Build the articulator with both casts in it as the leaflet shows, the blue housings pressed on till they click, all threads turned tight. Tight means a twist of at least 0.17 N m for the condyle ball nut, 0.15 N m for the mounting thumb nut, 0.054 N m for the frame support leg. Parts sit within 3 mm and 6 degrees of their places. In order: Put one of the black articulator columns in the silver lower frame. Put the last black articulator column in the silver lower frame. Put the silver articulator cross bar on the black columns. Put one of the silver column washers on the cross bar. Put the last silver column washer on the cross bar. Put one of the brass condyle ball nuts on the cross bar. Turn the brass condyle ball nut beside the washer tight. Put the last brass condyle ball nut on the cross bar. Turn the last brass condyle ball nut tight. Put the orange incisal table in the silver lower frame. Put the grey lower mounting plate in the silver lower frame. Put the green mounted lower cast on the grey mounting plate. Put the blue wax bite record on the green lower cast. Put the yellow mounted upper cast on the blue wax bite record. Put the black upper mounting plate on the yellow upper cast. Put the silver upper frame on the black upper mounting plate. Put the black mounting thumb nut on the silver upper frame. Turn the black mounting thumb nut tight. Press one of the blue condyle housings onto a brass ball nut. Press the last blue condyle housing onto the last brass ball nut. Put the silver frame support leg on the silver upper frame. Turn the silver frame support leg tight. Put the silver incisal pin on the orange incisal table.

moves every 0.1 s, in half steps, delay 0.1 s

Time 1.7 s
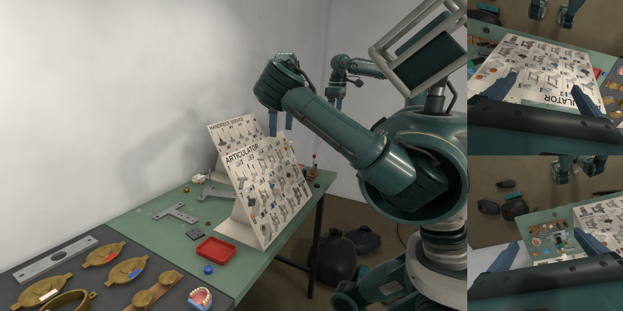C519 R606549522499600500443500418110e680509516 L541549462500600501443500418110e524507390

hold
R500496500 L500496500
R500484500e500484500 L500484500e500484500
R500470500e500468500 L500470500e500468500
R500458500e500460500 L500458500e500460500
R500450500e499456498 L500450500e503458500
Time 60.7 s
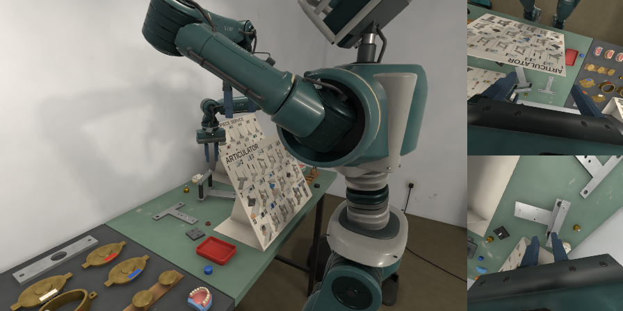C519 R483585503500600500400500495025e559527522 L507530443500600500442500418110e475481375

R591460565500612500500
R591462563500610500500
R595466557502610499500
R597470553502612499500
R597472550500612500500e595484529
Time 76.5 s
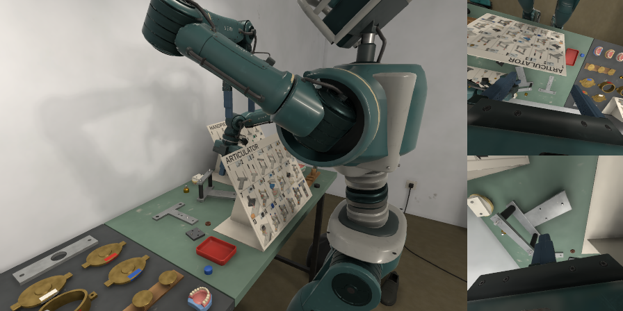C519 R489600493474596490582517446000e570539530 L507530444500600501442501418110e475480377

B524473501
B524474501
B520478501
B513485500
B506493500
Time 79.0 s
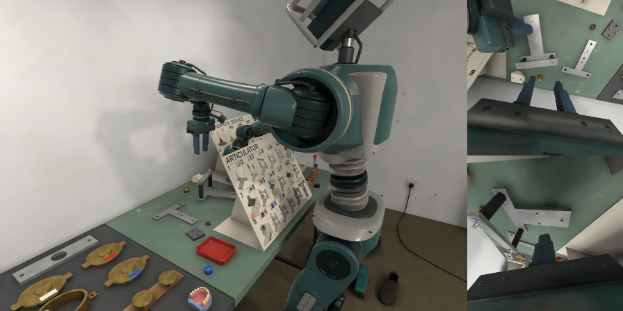C519 R494609495465584458594531484000e579549552 L466579495492600505443500418038e468511421

L444588545504500505500
L447588542504500505500
L453590537504500505500
L462586530
L477568519502500503500
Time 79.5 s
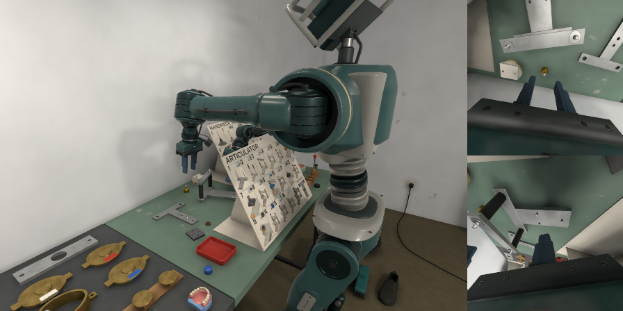C519 R494609495465584458594531484000e579549552 L453602506490599507443500418038e473526432

L489544509
L497524502
L500510503
L500504503
hold
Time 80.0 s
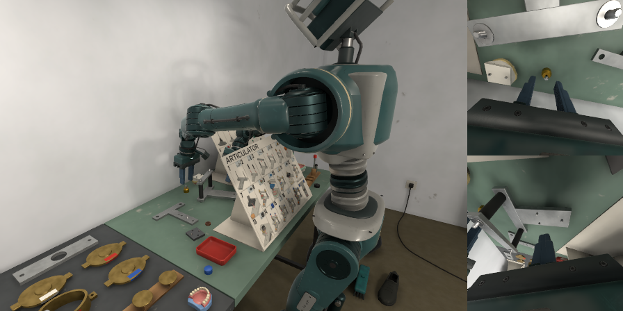C519 R494609495465584458594531484000e579549552 L449613508488599508443500418038e478535437

hold
hold
L496510498
L495522497502502499500
L496540498
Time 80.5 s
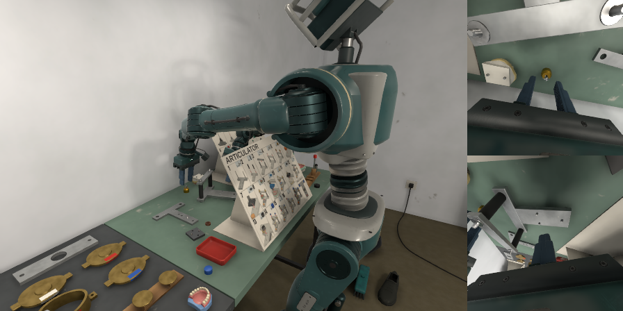C519 R494609495465584458594531484000e579549552 L449615508489599508443500418038e479536437

L498550501
L501542502
L500524500
L499510498
hold
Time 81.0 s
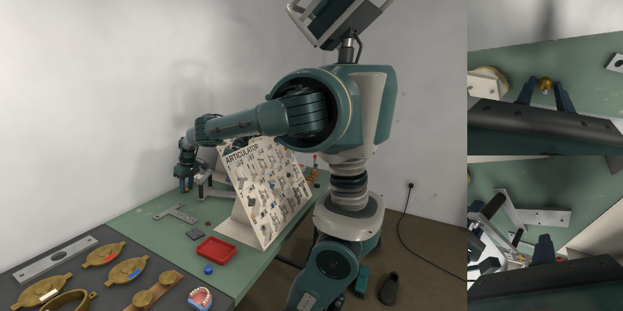C519 R494609495465584458594531484000e579549552 L448625508489599508443501418038e483543440

hold
L500500500500500500462
L500500500
hold
hold
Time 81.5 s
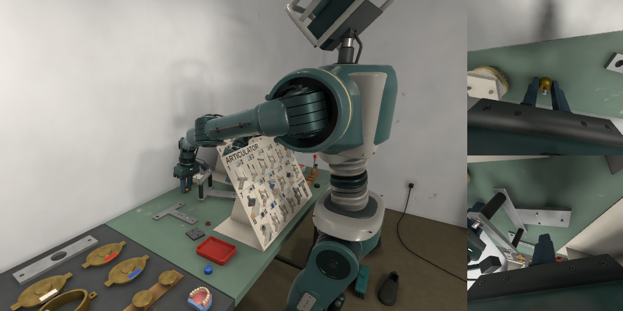C519 R494609495465584458594531484000e579549552 L448625508489599509443501418024e483543440

hold
hold
L500482500
L500460500
L499446498
L500440500500498500500
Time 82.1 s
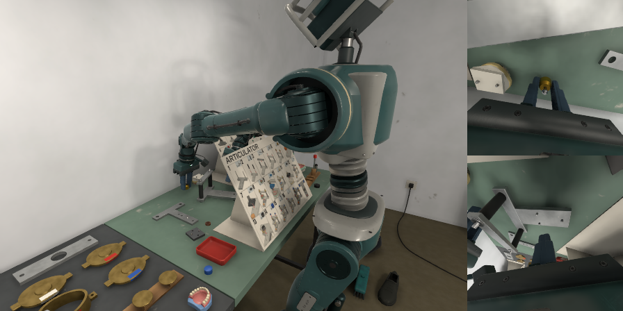C519 R494609495465584458594531484000e579549552 L449617508489599509442501418024e479538437

L501422502500494500500e478442489
L507404502500484500500
L521402504500454500500
L533410507499424498500
L538430506497406500500
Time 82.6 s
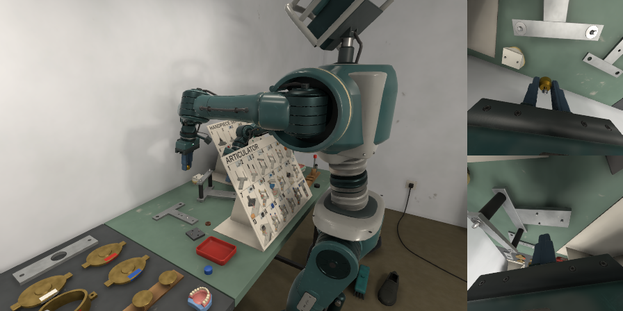C519 R494609495465584458594531484000e579549552 L452596509487599506465501406024e475524435

L539450504498398501500
L537468501500396500500
L533476497500396500500
L529482495500396500500
L531486494500396500500
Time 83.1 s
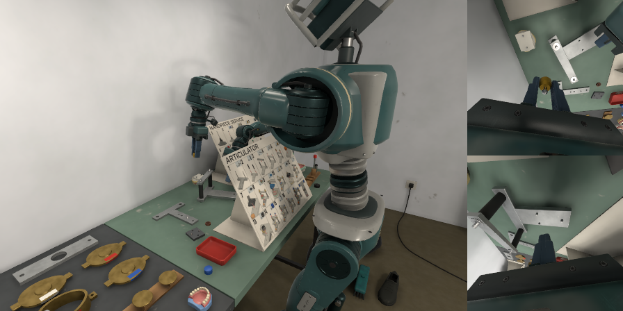C519 R494609495465584458594531484000e579549552 L462584509489599492558500418024e480516440

L527490492500394500500
L525494490498396501500
L524498488498396501500
L521500488500396500500e493490491
L516500485500396500500
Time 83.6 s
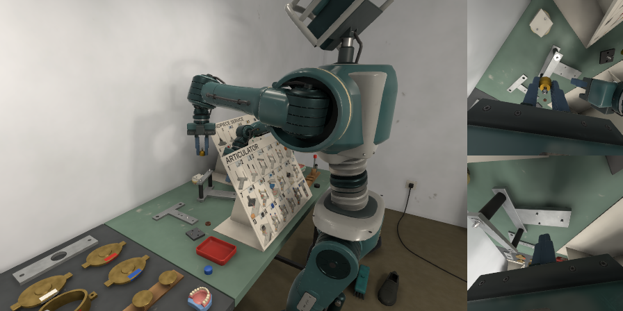C519 R494609495465584458594531484000e579549552 L470582506502599486599500515024e480514441

L513502484498396501500
L511506481498396501500
L508508481501394502500
L507508479500394500500
L503508478500396500500
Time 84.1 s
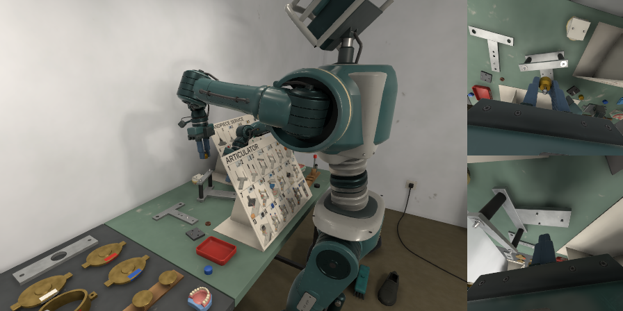C519 R494609495465584458594531484000e579549552 L472584501512599493549500587024e475512434

L498512476500396500500e480474459
L496514473500396500500e483472460
L491516469498396501500
L487520467498396501500
L484522467500402500500
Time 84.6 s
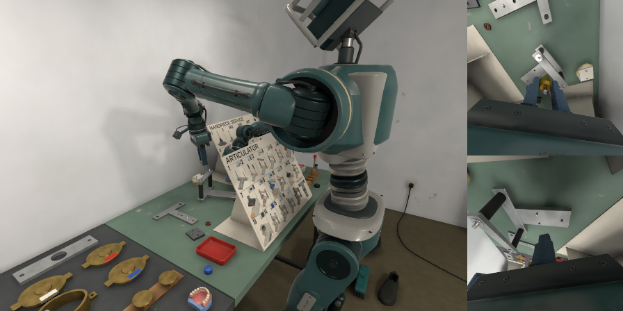C519 R494609495465584458594531484000e579549552 L471588494512599507453500588024e470505422

L483524465500412500500
L487526474500440500500
L492524486499468498500
L496516495499486498500
L499508498500494500500
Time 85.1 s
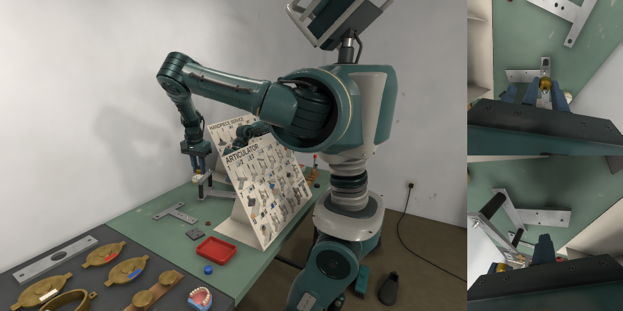C519 R494609495465584458594531484000e579549552 L467595487507599512412500547024e468502416

hold
hold
L500500500
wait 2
L502508499
L503518498
L503520498
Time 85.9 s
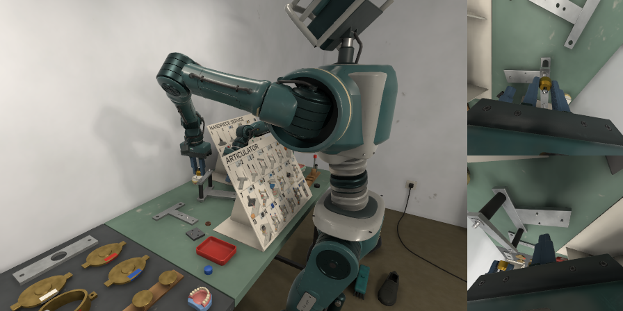C519 R494609495465584458594531484000e579549552 L467596487507599513411500546024e468503416

L502518499
L500518500
L500518500
L500512500
hold
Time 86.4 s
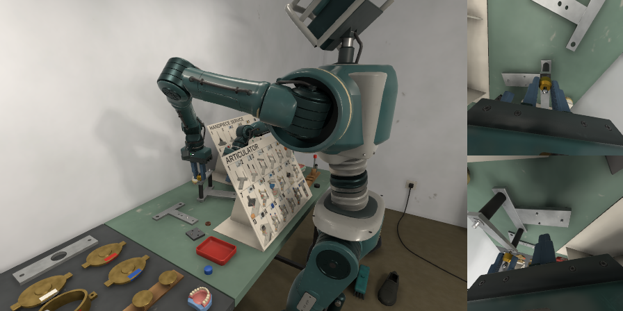C519 R494609495465584458594531484000e579549552 L468600487506599513411500546024e468505417

hold
L500498500
L500486500
L500470500
L502466499
L500480500
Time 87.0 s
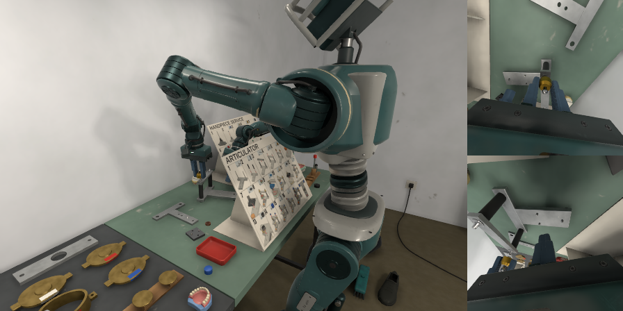C519 R494609495465584458594531484000e579550552 L468597487507599513411500546024e468503416

hold
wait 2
L500500500
hold
hold
L500512500
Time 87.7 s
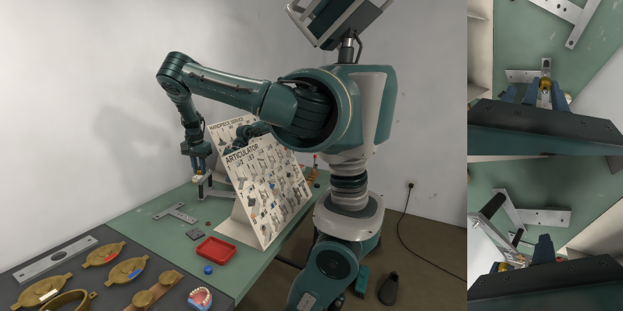C519 R494609495465584458594531484000e579549552 L468595487507599513411500546024e468502416

L502522499
L500522500
L500516500
L502512499
L500508500
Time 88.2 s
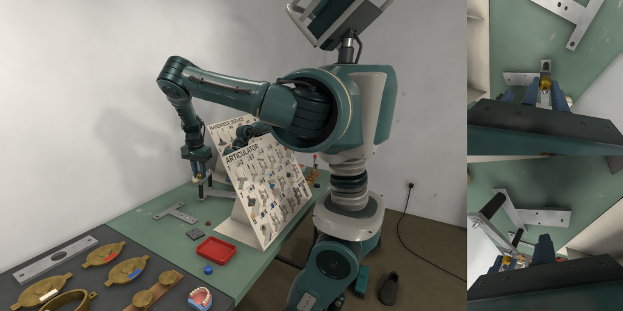C519 R494609495465584458594531484000e579549552 L468599487507599513411500546024e468504417

L498504501
L498502501
L499502498
hold
L500502497
L502502496
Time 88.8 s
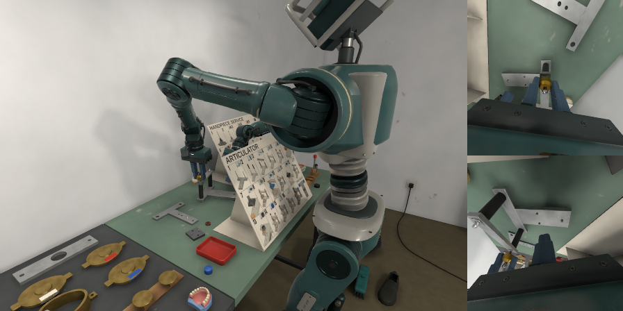C519 R494609495465584458594531484000e579549552 L468600487507599513411500546024e468505417

L503502498
L503502500
L504502502
L502502503
L501502504
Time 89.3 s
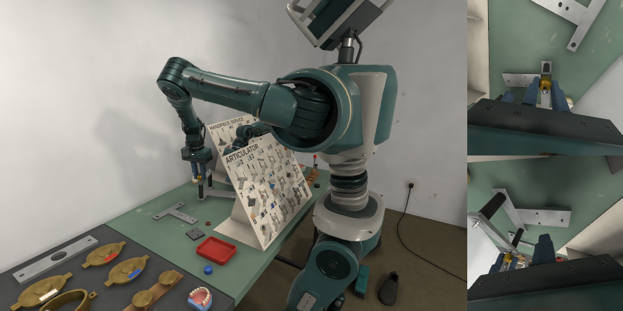C519 R494609495465584458594531484000e579549552 L468600486506599513411500546024e468505417

L498502504
L497502502
L497502500
L499508498
L500512497
hold
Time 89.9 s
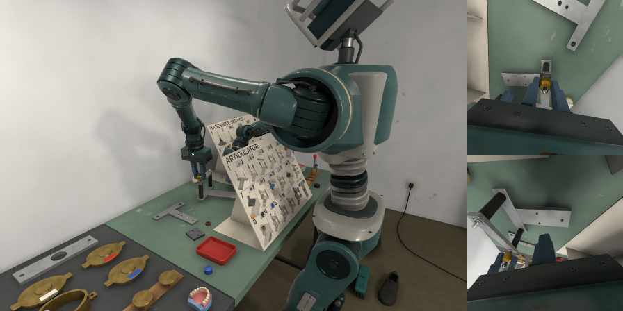C519 R494609495465584458594531484000e579549552 L468600487507599513411500546024e468505417

hold
R498518501 L503510498498546501500e493524495
R500536500 L503506495497594502500e489542493
R500544500 L501504494497610502500
R500544500 L501498494498610501500
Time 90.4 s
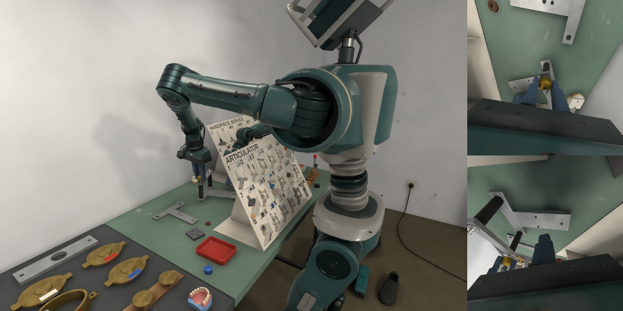C519 R494613495465584458594531484000e579551551 L468601487509599509432499573024e467510416

R500536500 L501498494498610501500
R502528499 L499500496500610503500
R500520500 L498500497500610503500
R500516500 L498500497501612502500
R500518500 L496500495501610502500
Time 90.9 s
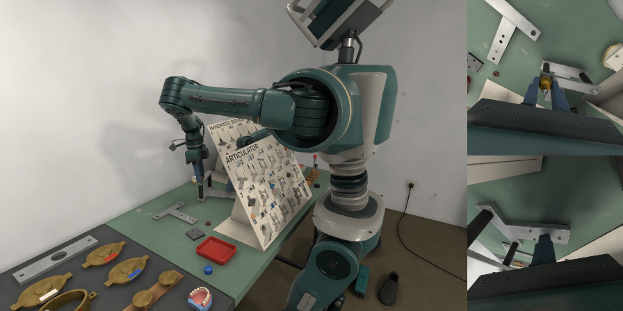C519 R494621495465584458594532484000e578555549 L468601486510599497530500595024e467516419

L495502497504610502500e502500509
L496502498503610500500
L496502498503610500500
L494502499503610500500
L494500499503610500500
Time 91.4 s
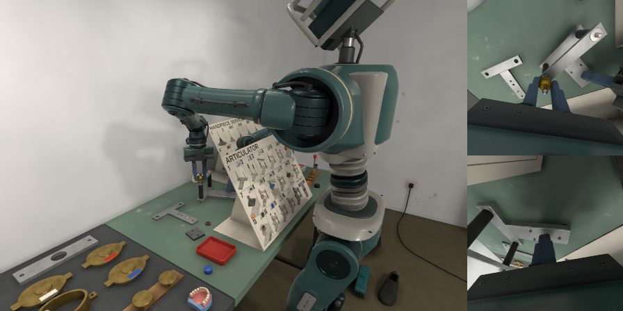C519 R494621495464583458593532484000e579555549 L468601485502600493598500520024e467517420

L494500499502610499500
L496502501503610498500
L496502501502610496500e497496490
L496502501502610496500
L498500501500610497500
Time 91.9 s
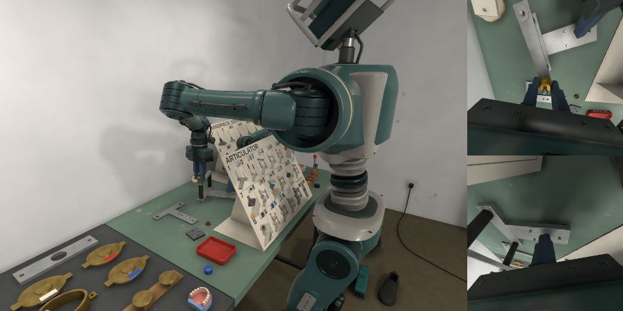C519 R494621495464583458593532484000e579555549 L467601486497600497566500424024e466518418

L498500501500610497500
L498502501502610496500
L500502500499610496500
L500502500498610497500
L499502498498610497500
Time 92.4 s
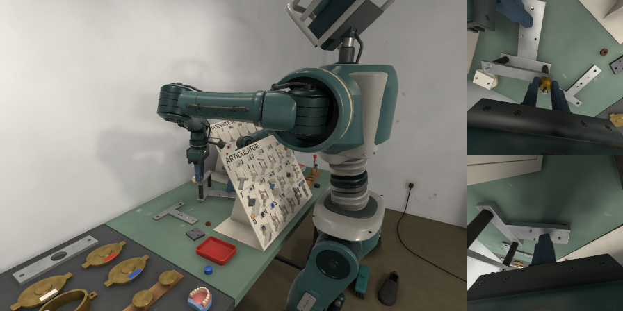C519 R494621495465583458593532484000e579555549 L467601486498600501457500410024e465520415

L499502498498610497500e500504500
L500502497498602497500
L499502496498564497500
hold
hold
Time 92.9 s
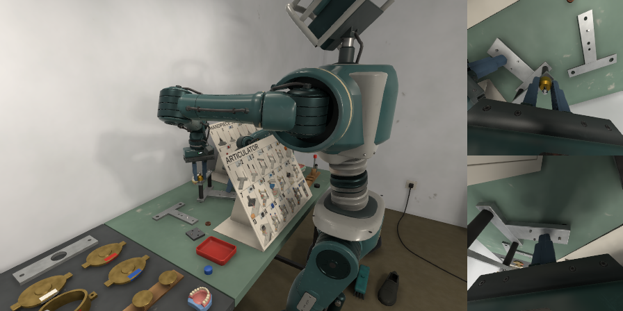C519 R494621495464583458593532484000e579555549 L468601486500600501405500468024e465521415

hold
L498502497497500500510
L498502497497500500506
hold
hold
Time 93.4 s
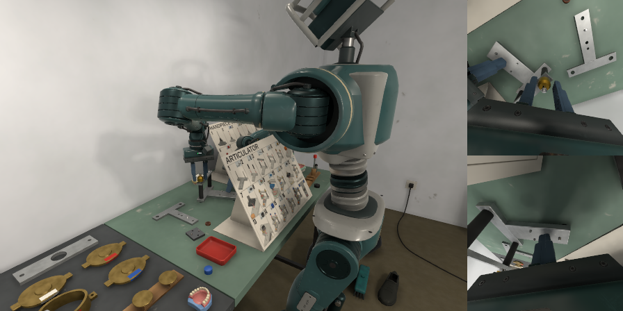C519 R494621495465583458593532484000e578555549 L467601486500600500405500470030e465521415

L498500501500490500500
L498498501500476500500
L497498500500450500500
L498500501500418500500e501490502
L498502501500400500500
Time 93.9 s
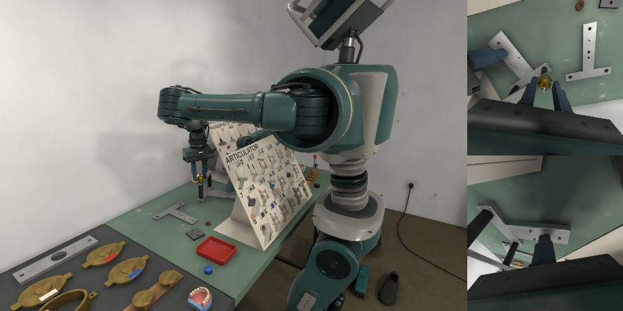C519 R494621495464583458593532484000e578555549 L467600486500600500418500443030e465521415

L498502501500396500500
L497502500500392500500
L497502500498392501500
L498502501498394501500
L498502501500392500500e502488506
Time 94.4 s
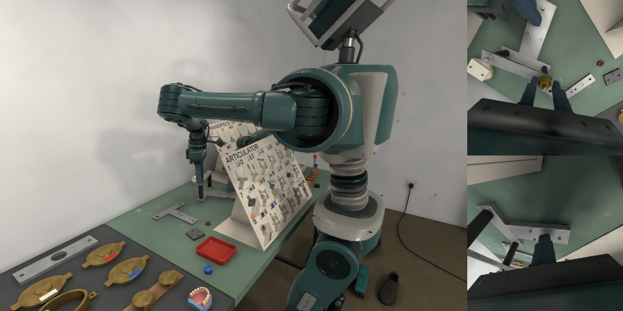C519 R494621495464583458593532484000e579555549 L467601486500600500515500401030e465519416

L498500501500392500500
L498500501500392500500
L498502501500394500500
L498502501500394500500
L498502501500392500500
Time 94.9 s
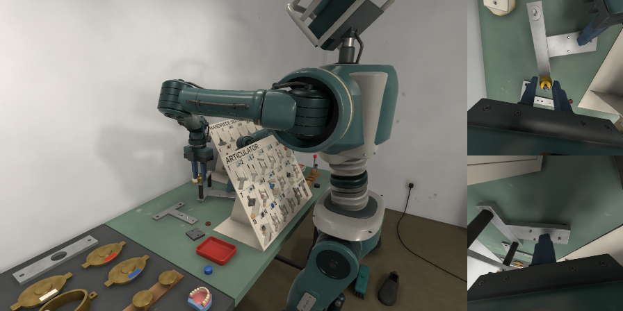C519 R494621495464583458593532484000e579555549 L467601486500600500593500462030e466517416

L498502501500392500500e502490506
L498502501498394501500
L498500501498394501500
L497502500500392500500
L497502500500392500500e504484505
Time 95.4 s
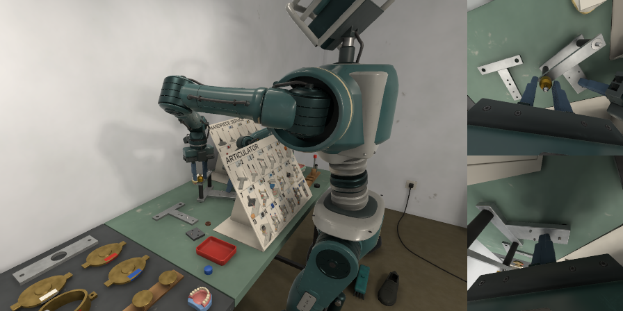C519 R494621495464583458593532484000e578555549 L468600486500600500586500551030e466515418

L497502500500392500500
L498500501500394500500
L498502501498394501500
L498502501498392501500
L498502501500392500500
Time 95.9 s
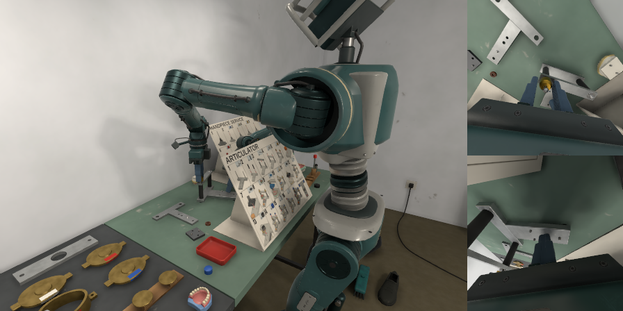C519 R494621495464583458593532484000e579555549 L468601486500600500500500600030e467512419

L497502500500392500500
L498500501500392500500
L498500501500394500500e507484512
L498502501499418498470
L497502500500462500500
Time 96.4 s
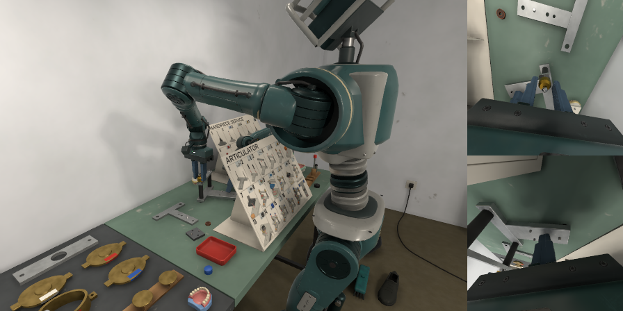C519 R494621495464583458593532484000e579555549 L468601486500600500416500554030e469508421

L497502500500514500500
L496502501500564500500
L497502500500592500500
L497502500499602498500
L497502500499604498500
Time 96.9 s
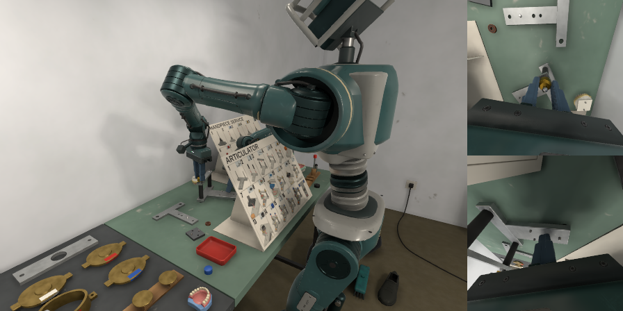C519 R494621495464583458593532484000e579555549 L468601486500600500446500584024e468509420

L497502500500602500500
L499502498500602500500
L499502498499602498500e498506494
L499502498499602498500
L499502498499602498500
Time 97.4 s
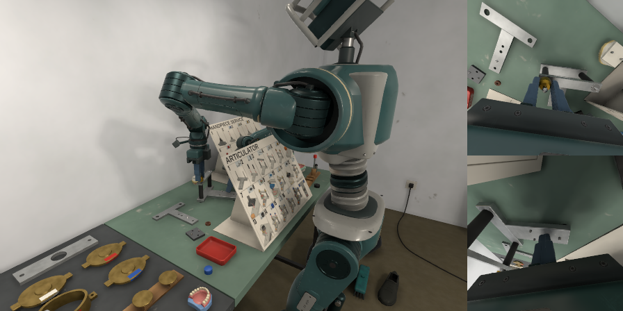C519 R494621495464583458593532484000e579555549 L468601486500600500548500588024e467513419

L498502497499602498500
L498502497499604498500
L498502497499604498500
L498502497499602498500e498506494
L496502495499602498500
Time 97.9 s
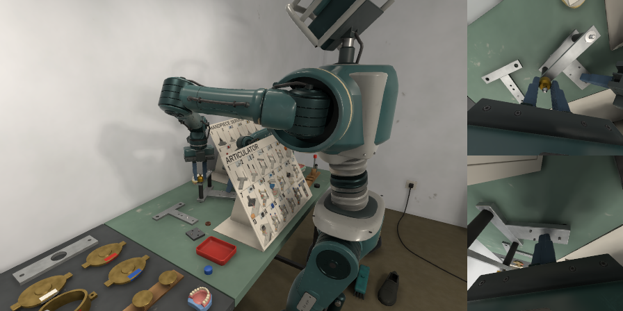C519 R494621495464583458593532484000e579555549 L468601486499600500598501518024e466516417

L496502495499602498500
L496502495499602498500
L495502497499602498500e499506498
L495502497499600498500
L495502497499602498500
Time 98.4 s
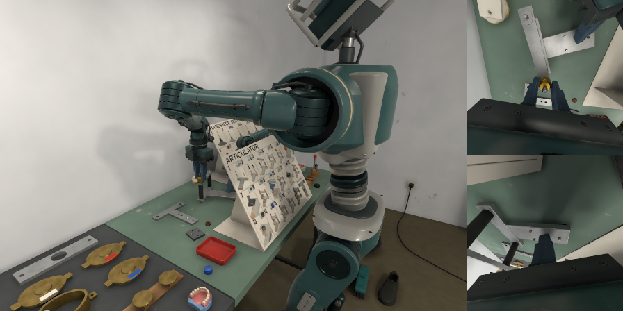C519 R494621495464583458593532484000e579555549 L468601486500600501570501428024e466518416

L495502497499602498500
L493502498497602500500
L493502498497602500500e501498502
L493502498500602500500
L493502498500602500500
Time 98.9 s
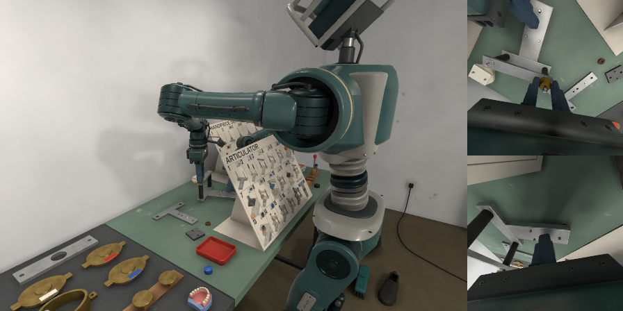C519 R494621495464583458593532484000e578555549 L468601486500600501479501402024e465519416

L494502499500600500500
L494502499500602500500
L493502501500602500500
L494502499500578500500
L496502501500536500500
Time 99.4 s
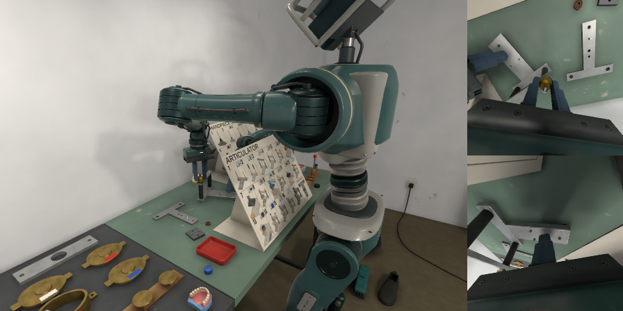C519 R494621495464583458593532484000e578555549 L468601486500600500408500461024e465521415

hold
L496502501
hold
L496502501500500500510
L496502501500500500506
hold
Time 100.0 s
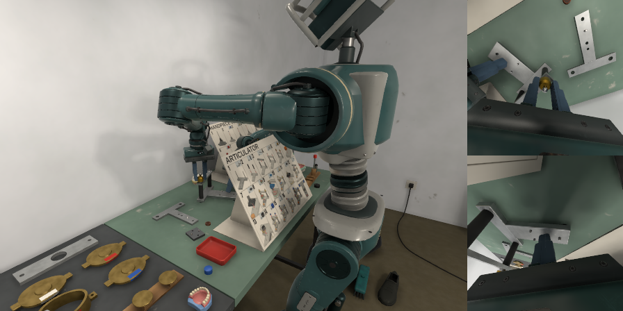C519 R494621495464583458593532484000e578555549 L468601486500600500405500470028e465521415

hold
L498502501500476500500
L498502501500434500500e500494503
L498502501500406500500
L498502501500398500500
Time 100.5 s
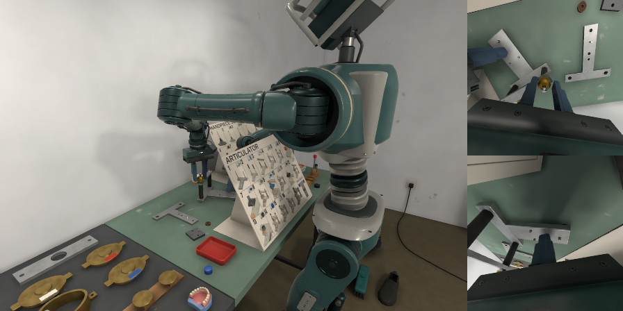C519 R494621495465583458593532484000e578555549 L467601486500600500420500440030e465521415

L498502501500398500500e502492506
L498500501500398500500
L498500501500398500500
L497502500500398500500
L497502500500398500500
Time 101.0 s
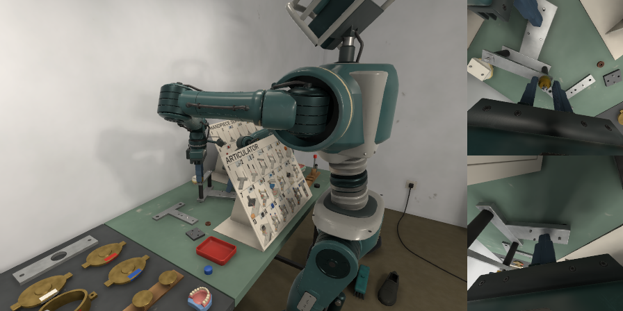C519 R494621495464583458593532484000e578555549 L468601486500600500505500400030e465519416

L498502501500398500500e502490506
L498502501498398501500
L498500501500398500500
L498502501500398500500
L497502500500400500500
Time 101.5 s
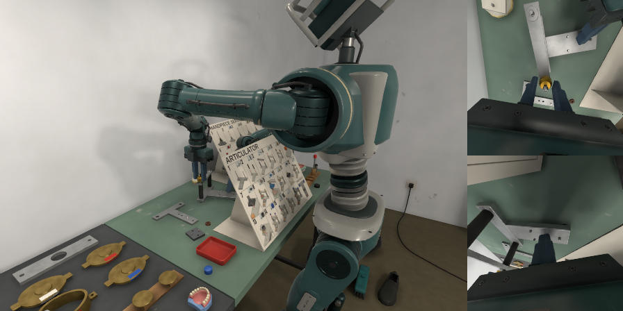C519 R494621495464583458593532484000e578555549 L467601486500600500586500449030e466517416

L498502501500398500500
L498502501500398500500e502488503
L498502501500398500500
L498500501498398501500
L497502500497398500500
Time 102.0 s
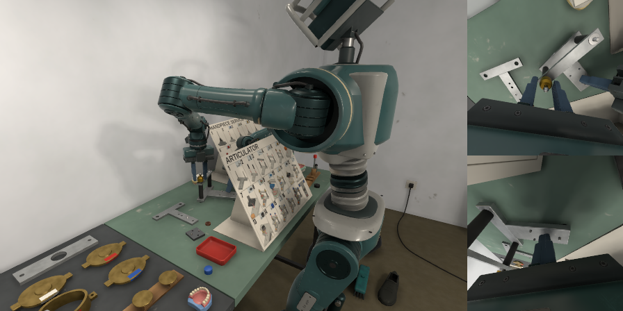C519 R494621495464583458593532484000e579555549 L468601486500600500586500551030e466515418

L497502500500398500500
L498502501501398502500e502488503
L498500501500398500500
L498502501499398498500
L498502501498398501500e506486511
